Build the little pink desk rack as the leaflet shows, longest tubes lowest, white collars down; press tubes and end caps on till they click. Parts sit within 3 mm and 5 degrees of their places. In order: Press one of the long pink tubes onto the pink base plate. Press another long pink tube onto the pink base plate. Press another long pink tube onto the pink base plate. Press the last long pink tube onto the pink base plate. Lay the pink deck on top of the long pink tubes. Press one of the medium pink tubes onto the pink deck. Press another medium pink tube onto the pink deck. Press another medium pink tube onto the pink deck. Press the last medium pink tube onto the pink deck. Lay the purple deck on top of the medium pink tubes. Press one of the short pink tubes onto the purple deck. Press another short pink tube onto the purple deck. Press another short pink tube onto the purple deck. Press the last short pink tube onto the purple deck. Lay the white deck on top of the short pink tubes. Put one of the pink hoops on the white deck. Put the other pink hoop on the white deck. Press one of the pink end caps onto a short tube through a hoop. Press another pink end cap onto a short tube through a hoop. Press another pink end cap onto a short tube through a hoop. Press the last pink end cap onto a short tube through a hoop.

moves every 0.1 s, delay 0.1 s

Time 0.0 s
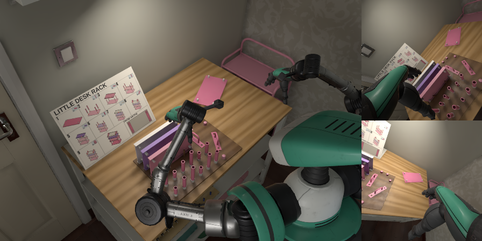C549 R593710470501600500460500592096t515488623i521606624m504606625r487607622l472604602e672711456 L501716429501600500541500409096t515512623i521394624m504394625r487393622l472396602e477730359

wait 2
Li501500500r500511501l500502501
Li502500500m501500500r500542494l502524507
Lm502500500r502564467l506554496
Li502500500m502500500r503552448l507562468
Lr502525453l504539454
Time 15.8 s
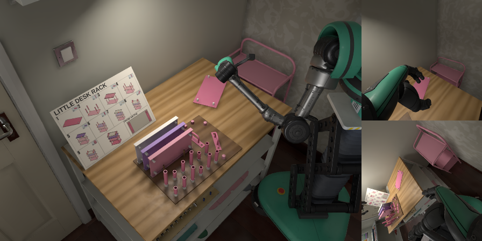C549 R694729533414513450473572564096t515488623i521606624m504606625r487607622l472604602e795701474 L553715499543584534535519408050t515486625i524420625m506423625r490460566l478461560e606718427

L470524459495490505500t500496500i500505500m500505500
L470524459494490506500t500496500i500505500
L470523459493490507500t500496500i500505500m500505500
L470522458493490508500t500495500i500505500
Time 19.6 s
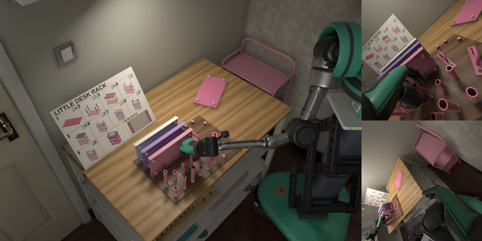C549 R694729533414512450473572564096t515488623i521606624m504606625r487607622l472604602e795701474 L510774440496600504566506425021t515471625i524435625m507435625r490460566l479461559e608716423

Lt500495500i500505500m500505500
Lt500495500i500505500m500505500
Lt500495500i500505500m500505500
Lt500500499i500505500m500499500
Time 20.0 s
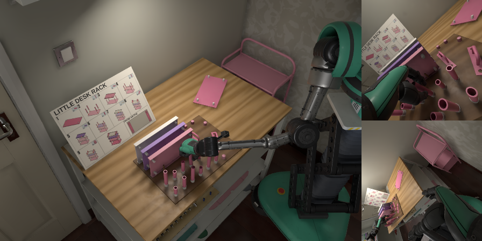C549 R694729533414513450473572564096t515488623i521606624m504606625r487607622l472604602e795701474 L510774440496600504566506425011t515466625i524441625m507440626r490460566l479461559e608716423

Li500505500
Li500505500
Lt500497499i500501499m500502499
Lt500492499i499501499m500504499r500500499l500500499
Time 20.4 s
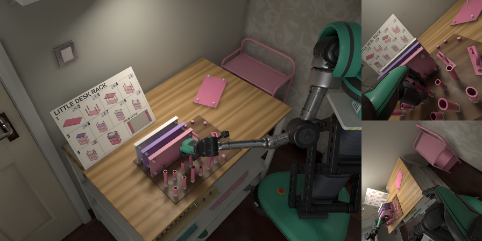C549 R694729533414513450473572564096t515488623i521606624m504606625r487607622l472604602e795701474 L510774440496600504566506425010t515467624i524446626m507439626r490460566l479461559e608716423

Li499501499m499505499r500500497l500500497
L500496500i499502499
L500480501t500493498i499503499m499505498r500500497
L501461502498501499500t500492497i499504498m500506497r500500497l501499498e502495492
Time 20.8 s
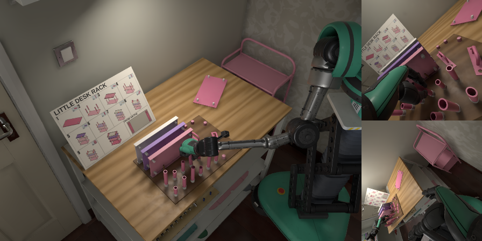C549 R694729533414513450473572564096t515488623i521606624m504606625r487607622l472604602e795701474 L510773440496600504566506425006t515464625i523447625m506439626r490460563l479461557e608716422

L502449508497502498500t500490497m500507497l501499498
L503446516496502497500t500489496m500507497r500500497l501499498
L505450526495503496500t500488496i500503499m500507497r500500497l500500498
L507456535495503496500t500487495m500508496l500500498
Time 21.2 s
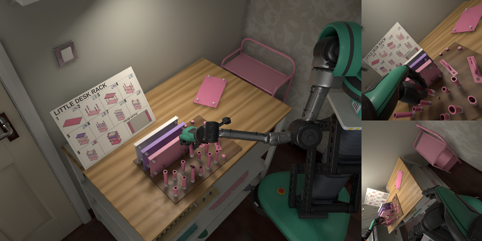C549 R694729533414513450473572564096t515488623i521606624m504606625r487607622l472604602e795701474 L511753444498600500565501424005t516464624i523448624m506440625r490460560l479460555e607712418

L508465543496503496500r500499497l500500498
L509472549497502497500l500499498
L510479553497502497500t499489496
L510485555497502498500
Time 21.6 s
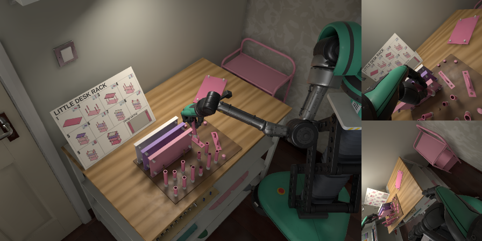C549 R694729533414513450473572564096t515488623i521606624m504606625r487607622l472604602e795701474 L514739461503600494562493422003t516462623i523449624m506439625r491459557l479459552e601711419

L509490556498502498500m499511496r499499499l500499499
L509493557499501498500
L509496558499501498500
L509499558499501499500i499501500m500510496r500498499
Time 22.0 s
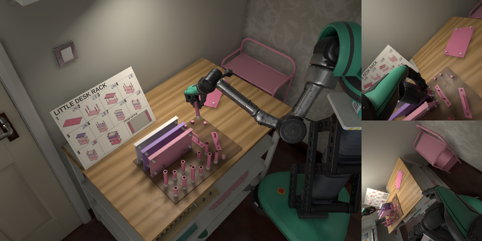C549 R694729533414513450473572564096t515488623i521606624m504606625r487607622l472604602e795701474 L518735484506599490560489421002t516462623i523450623m506439626r490458556l478458551e593711426

L509501557
L510502557500500500500
L510503557
L510505557500501500500
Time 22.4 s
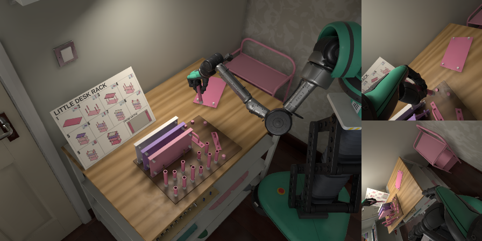C549 R694729533414513450473572564096t515488623i521606624m504606625r487607622l472604602e795701474 L522736508507599488559487420002t516462623i522450624m506439626r490457556l478458551e585711437

L509506556
L510507556501500500500
L510508556
L510509556502499501500t498490497i500501499m500510495
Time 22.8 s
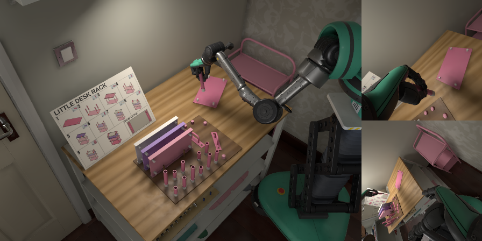C549 R694729533414513450473572564096t515488623i521606624m504606625r487607622l472604602e795701474 L526738531507599488559486420002t516462623i522451624m506439626r490457556l478458551e579710450

L510510556
L511511556503499501500
L512512555503499502500
L512514555504499502500
